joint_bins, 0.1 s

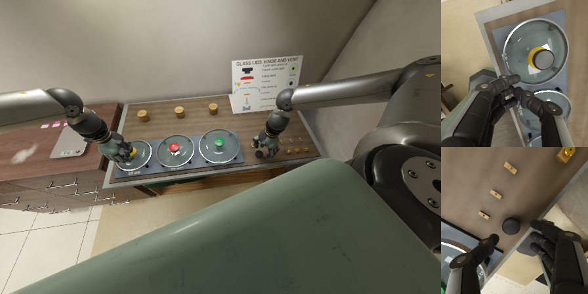R joints 93 71 -124 119 -61 -14 -70, 372 -367 82, 0 1 -100, -91 -41 -1, 54, tips 0 -36 145, 23 35 146, 0 35 146, -23 35 146. L joints 105 35 -127 97 -61 9 -64, 545 241 159, 0 1 -100, 83 -55 0, 0, tips 0 6 141, 23 0 145, 0 -8 148, -23 0 145. Torso joints 823. Base. Camera 115 -27 736, 47 -20 -86, -38 -92 0

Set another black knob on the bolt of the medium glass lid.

127 128 128 127 128 128 127 110 128 128 128 128 128 128 128 128 128 128 128 128 128 128 128 128 128 128 128 0 128 125 126 128 129 127 128 129 127 128 129 127 128 128 128 128
